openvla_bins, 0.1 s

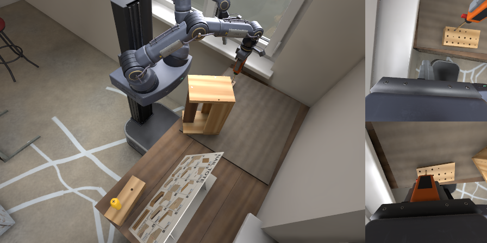R 324 -319 1146, -9 53 84, -61 64 -47, 42. L 264 -495 1239, 20 67 71, -54 68 -50, 0. Base. Camera 970, 9 -53 -84

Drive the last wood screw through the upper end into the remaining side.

128 129 128 128 128 128 74 128 128 128 128 128 128 0 128 128 128
